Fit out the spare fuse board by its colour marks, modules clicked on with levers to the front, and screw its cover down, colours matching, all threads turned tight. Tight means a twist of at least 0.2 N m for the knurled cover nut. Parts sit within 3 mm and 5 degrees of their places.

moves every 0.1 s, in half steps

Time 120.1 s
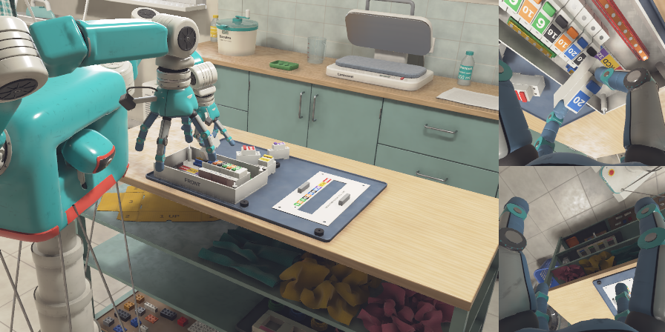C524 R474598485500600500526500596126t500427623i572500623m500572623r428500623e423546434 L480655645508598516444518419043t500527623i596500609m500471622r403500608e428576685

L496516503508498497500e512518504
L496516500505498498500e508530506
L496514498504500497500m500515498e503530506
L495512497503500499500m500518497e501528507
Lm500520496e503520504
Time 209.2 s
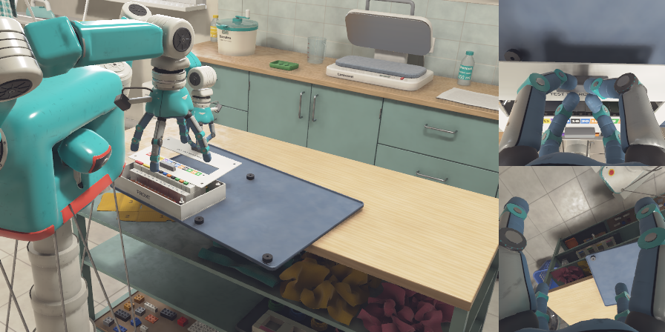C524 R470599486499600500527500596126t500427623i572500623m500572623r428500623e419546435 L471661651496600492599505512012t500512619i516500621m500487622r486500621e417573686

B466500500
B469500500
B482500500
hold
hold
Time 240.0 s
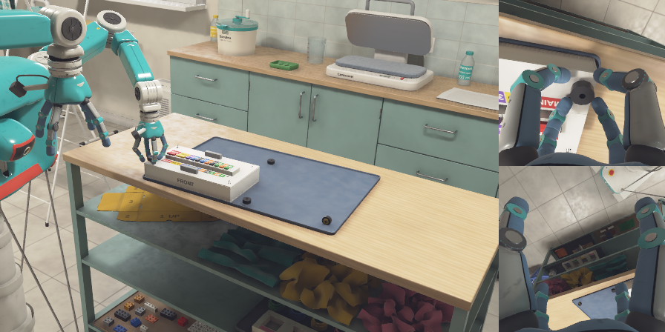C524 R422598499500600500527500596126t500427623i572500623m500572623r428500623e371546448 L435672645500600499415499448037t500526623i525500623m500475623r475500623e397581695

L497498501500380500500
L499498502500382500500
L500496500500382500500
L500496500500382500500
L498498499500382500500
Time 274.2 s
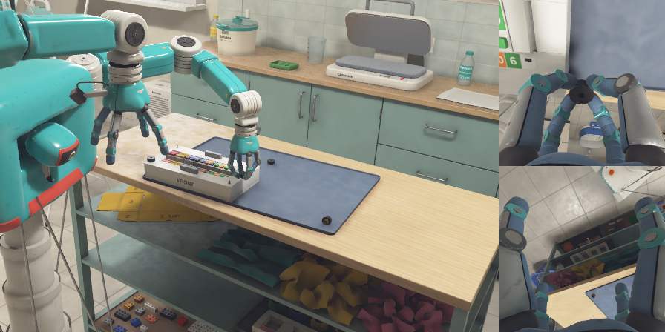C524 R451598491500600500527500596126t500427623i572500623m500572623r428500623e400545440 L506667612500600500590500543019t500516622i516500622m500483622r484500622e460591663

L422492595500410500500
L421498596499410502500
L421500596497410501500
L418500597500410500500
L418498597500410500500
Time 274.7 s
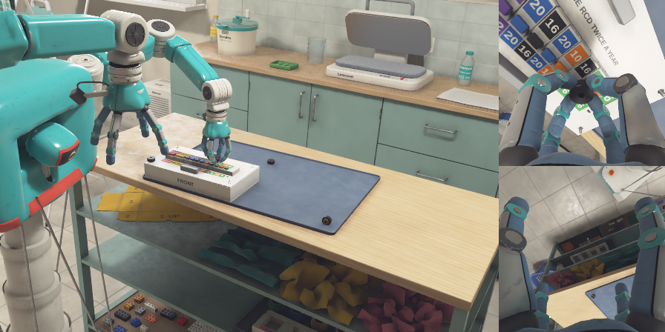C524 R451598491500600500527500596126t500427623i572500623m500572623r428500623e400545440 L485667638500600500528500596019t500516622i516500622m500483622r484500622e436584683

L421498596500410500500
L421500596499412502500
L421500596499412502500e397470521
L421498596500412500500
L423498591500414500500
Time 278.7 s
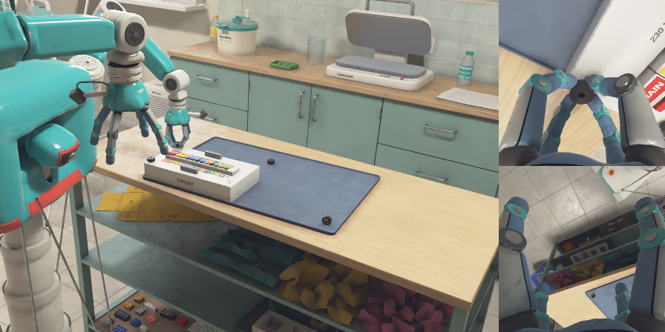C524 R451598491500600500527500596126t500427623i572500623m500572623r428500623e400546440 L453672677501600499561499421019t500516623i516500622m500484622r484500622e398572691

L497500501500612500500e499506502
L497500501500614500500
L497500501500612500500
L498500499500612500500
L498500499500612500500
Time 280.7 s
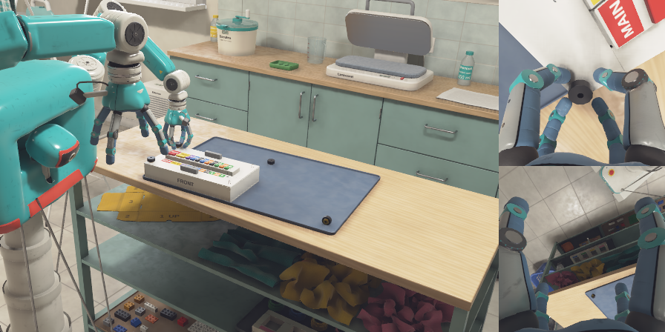C524 R451598491500600500527500596126t500427623i572500623m500572623r428500623e400546440 L453672677500600499475499403038t500526623i525500623m500474623r474500623e398572691

L499496502500380500500
L497496501500380500500
L498496499500382500500e497500501
L500498500500382500500
L500498500500382500500
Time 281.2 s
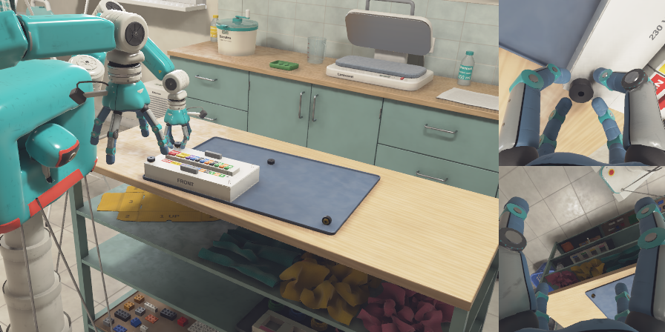C524 R451598491500600500527500596126t500427623i572500623m500572623r428500623e400545440 L453672677501600499576499435038t500526624i525500623m500474623r474500623e398572691

L497498501500380500500
L500496500500380500500e497502501
L500496500500382500500
L499496502500382500500
L498496499500382500500
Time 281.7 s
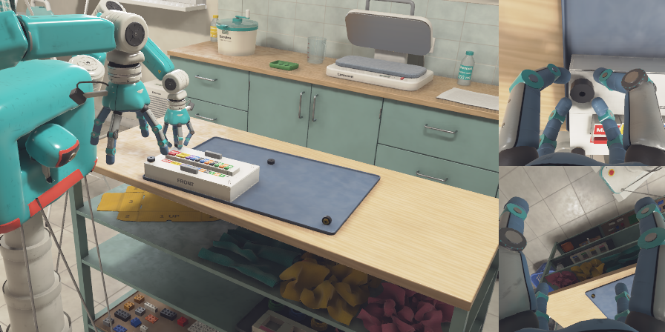C524 R451598491500600500527500596126t500427623i572500623m500572623r428500623e400546440 L453671677501600500591499541038t500526624i525500623m500474623r474500623e398571690

L498498499500382500500e502502501
L500498500500382500500
L500496500500382500500
L498496499499380502500
L500496500498382499500e500504500
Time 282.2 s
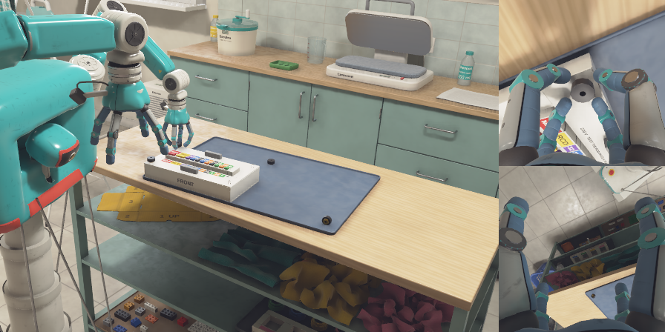C524 R451598491500600500527500596126t500427623i572500623m500572623r428500623e400545440 L453671677500600501503499600038t500526624i525500623m500474623r474500623e399571690

L499498502500382500500t500495500i497500501m500505500r505500500
L499498502500380500500t500494500i491500501m500506500r506500500
L500496500500390500500t500494500i495500500m500506500
L500496500500432500500t500494500i494500500m500506500r506500500
L498498499500474500500t500498499i497500499m500503499r503500499
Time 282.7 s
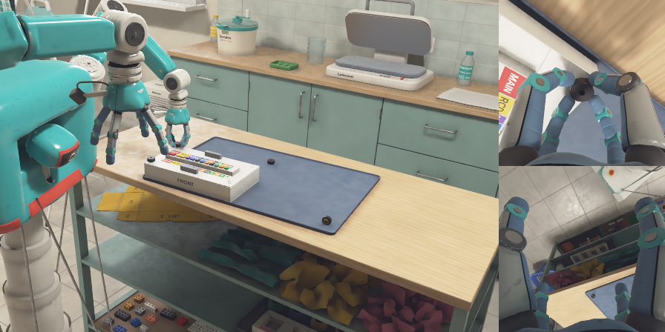C524 R451598491500600500527500596126t500427623i572500623m500572623r428500623e400546440 L453671677499600501420499560025t500519624i519500624m500480624r480500624e399571690

L498498499500494500500t500494498i491500497m500508497r508500497
Lt500490495i485500493m500514493r514500493
Li485500493m500514493r514500493
Lm500513494
hold
hold
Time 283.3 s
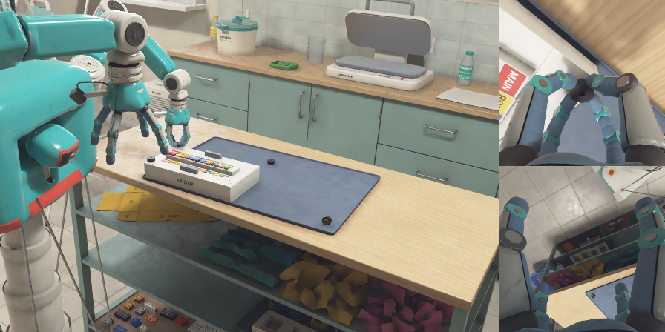C524 R451598491500600500527500596126t500427623i572500623m500572623r428500623e400546440 L453671677499600501418499557020t500516623i516500623m500483622r483500623e399571690

hold
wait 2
L498496499500550500500t500488494i482500490m500517491r518500491e495504502
L498496499500600500500t500487493i481500489m500518490r519500490
L498496499500616500500i481500489
L498496499500618500500t500485492i479500488m500520489r522500488
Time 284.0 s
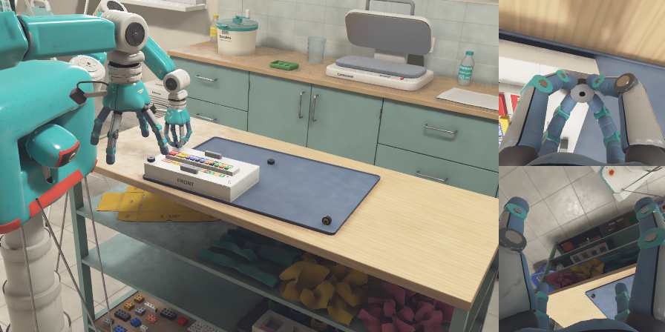C524 R451598491500600500527500596126t500427623i572500623m500572623r428500623e400546440 L453671677500600501464499593019t500516622i515500622m500484622r483500622e399571690

L498496499500618500500t500483490i476500485m500523486r524500485e495504502
L498496499500618500500t500481489i473500482m500526484r527500483
L498496499498620499500
L498496499500618500500t500482489m500525484
L499496497500618500500e496502503
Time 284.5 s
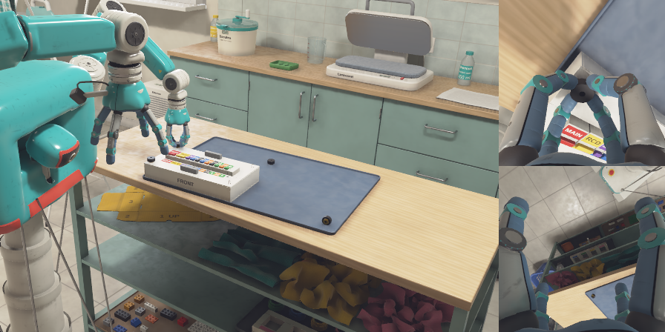C524 R451598491500600500527500596126t500427623i572500623m500572623r428500623e400546440 L453671677501600501568499573018t500516622i515500622m500484622r483500622e398571690

L499496497500618500500
L496496498498620499500
L496494498498620499500
L496496498500618500500e495504502
L496496498500618500500
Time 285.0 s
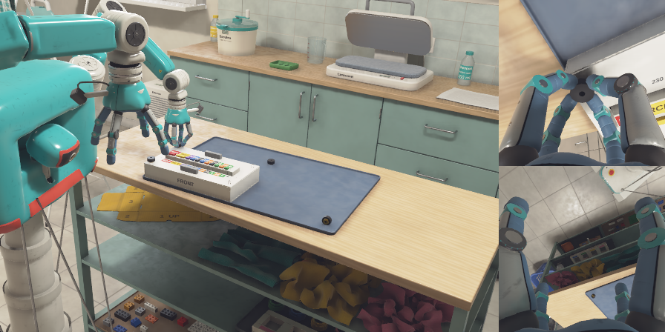C524 R452598491500600500527500596126t500427623i572500623m500572623r428500623e400546440 L453671677501600500595499470018t500516622i515500622m500484622r484500622e398572691

L496496498500618500500
L496496498500618500500
L496496498500620500500e496504503
L496496498500620500500
L496496498500618500500t500482489i472501481m499526484r526501483
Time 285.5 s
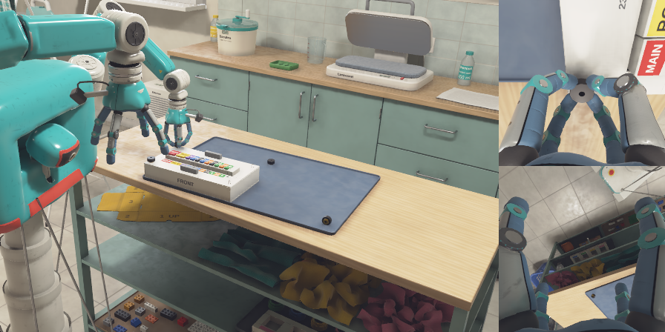C524 R451598491500600500527500596126t500427623i572500623m500572623r428500623e400545440 L453671677500600499515499401018t500515622i515500622m500484622r484500622e398572691

L496496498500618500500
L496496500499618502500e497504501
L497496501499618502500
L497496501500618500500
L497496501500620500500t500486492i478501487m499520488r521501488
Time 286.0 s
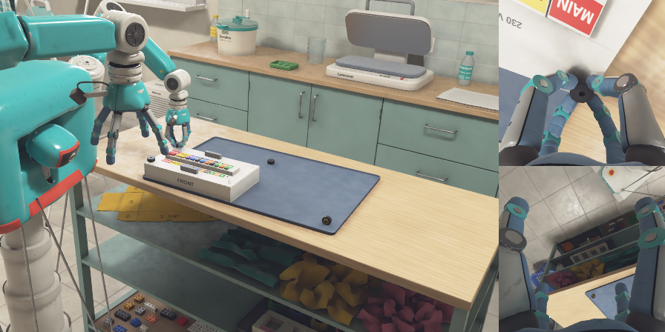C524 R451598491500600500527500596126t500427623i572500623m500572623r428500623e400546440 L453671677499600500418499443018t500515622i515500622m500484622r484500622e398572691

L498496499500620500500t500495498i492500497m500507497r508500497e496504503
L498496499500610500500t500501500i501500500m500499500r499500500
L497496501500570500500t500502500i502500500m500498500r498500500
L498496499500518500500t500503500i503500500m500497500r497500500
L500496500500456500500t500504500i504500500m500497500r497500500
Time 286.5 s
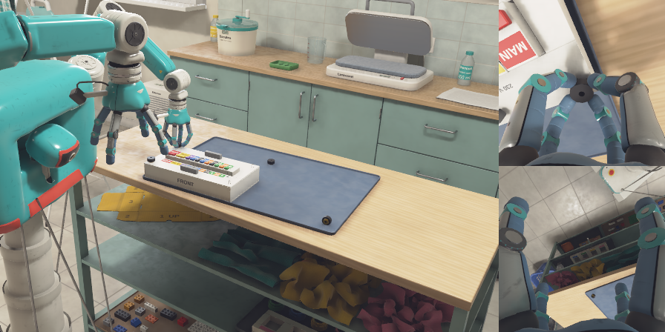C524 R451598491500600500527500596126t500427623i572500623m500572623r428500623e400546440 L453671677499600500401499514024t500518622i518500623m500481623r481500623e398573691

L499498502500406500500t500506500i508500500m500494500r493500500
L497498501500384500500t500506500e500502500
L498498499500382500500r496500500
L500498500500382500500
L500498500500382500500
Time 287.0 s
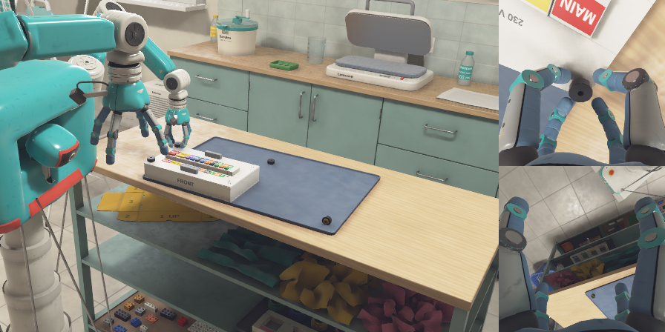C524 R451598491500600500527500596126t500427623i572500623m500572623r428500623e400546440 L453671677499600499436499424036t500525623i525500623m500475623r475500623e398572691

L500498500500382500500m500499500e497502501
L498498499500382500500
L499498502500380500500
L497498501500380500500
L500496500500382500500e497500501
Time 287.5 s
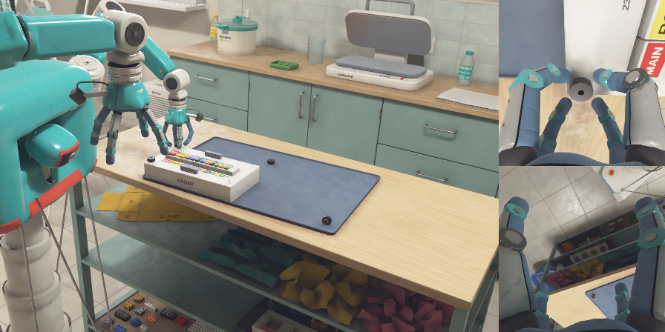C524 R451598491500600500527500596126t500427623i572500623m500572623r428500623e400546440 L453671677500600499541499409038t500525623i525500623m500474623r475500623e398572691

L500496500500382500500
L499498502500382500500
L497498501500382500500
L498498499500382500500e497502501
L498498499500380500500
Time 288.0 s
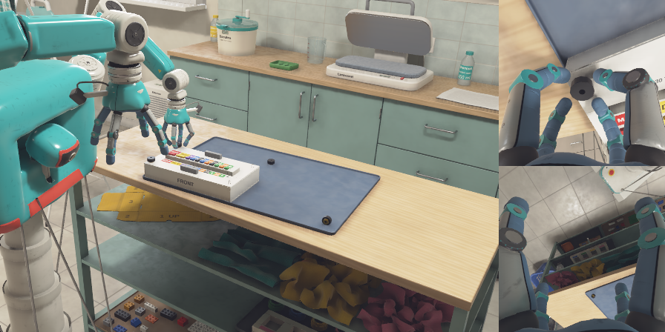C524 R451598491500600500527500596126t500427623i572500623m500572623r428500623e400545440 L453671677501600500600499497038t500525623i525500623m500474623r475500623e397571691

L500498500500380500500
L500498500500382500500
L500498500500382500500e502502501
L500498500500382500500
L500498500500380500500
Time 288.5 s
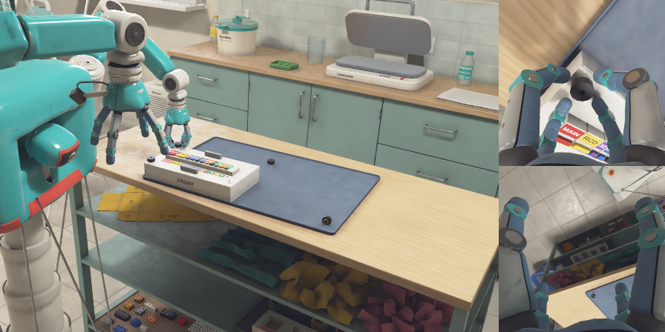C524 R451598491500600500527500596126t500427623i572500623m500572623r428500623e400545440 L453671677501600501546499589038t500525623i525500623m500474623r475500623e398571690

L498498499499380502500
L498496499500382500500e500504500
L499498502500382500500t500497500i496500500m500504500r504500500
L499498502500382500500t500492500i492500500m500508500r508500500
L500498500500388500500t500493498i489500496m500511496r511500496
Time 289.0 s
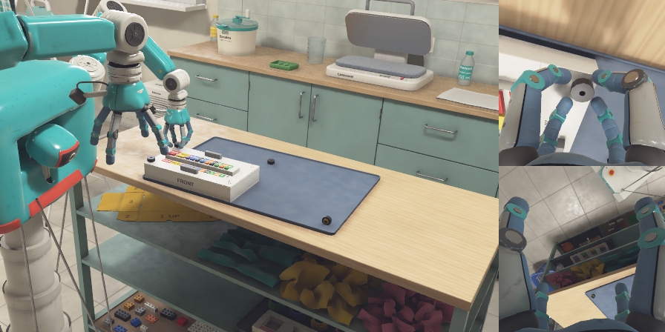C524 R451598491500600500527500596126t500427623i572500623m500572623r428500623e400546440 L453671677500600501440499580032t500522623i523500623m500477623r477500623e399571690

L500498500500430500500t500499500i498500500m500502500r502500500
L498498499500474500500t500497501i496500501m500503501r501500501
Lt500493497i489500496m500510496r511500495
Lt500482490i474500484m500526484r527500484
Lt500481488i473500481m500528481r529500481
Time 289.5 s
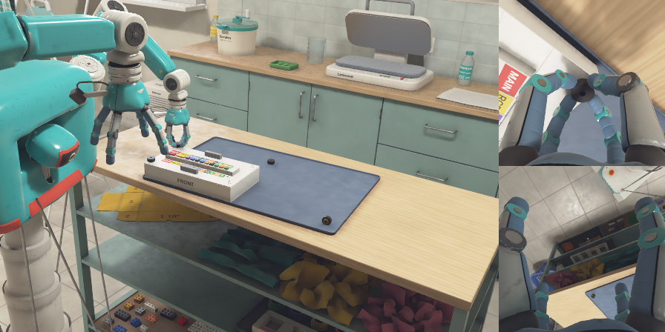C524 R451598491500600500527500596126t500427623i572500623m500572623r428500623e400546440 L453671677499600501418499557021t500517622i516500622m500483622r482500622e399571690

Lt500483490i475500483m500526483
L499494502500508500500
L499494502500546500500i477500485e495506502
L499496502500586500500
L500496500500606500500t500481488i473500481m500529480r532500478
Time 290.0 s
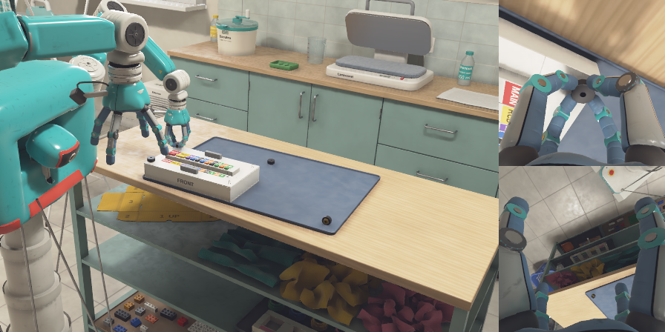C524 R451598491500600500527500596126t500427623i572500623m500572623r428500623e400546440 L452671677499600501434499575019t500516621i515500621m500484621r482500622e399571690

L500496500500610500500t500482489i475500483m500527482r530500480
L500496500500610500500t500484491i477500485m499525484r529500482
L500494500498610499500t500484490m499525484e495504502
L501496498500612500500t500482489i475500483m499526482r530500479
L501496498500612500500t500483490i476500485m499525484r529500481
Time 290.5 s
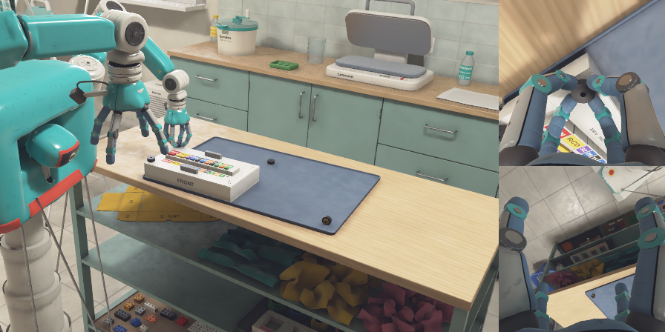C524 R451598491500600500527500596126t500427623i572500623m500572623r428500623e400546440 L452671677501600501541499591019t500516621i515500621m500484621r482500622e398571690

L501494498500610500500t500481488i474500482m499528481r532500478
L501496498500610500500t500478486i470500478m499531477r535500474e495504502
L500496496500612500500t500476483i468500474m499534473r537500470
L500494496500612500500m499534473
L500496496498610499500m499533473
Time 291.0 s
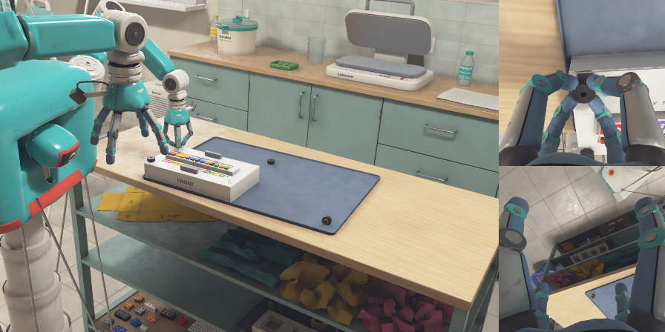C524 R451598491500600500527500596126t500427623i572500623m500572623r428500623e400546440 L453671677501600500599499510018t500516621i515500621m500485621r482500622e398571690

L498496495498610499500m499533474
L498494495500610500500e496504503
L497496494500610500500m499533474
L496496495500610500500m499533474
L496494495500610500500m499533474
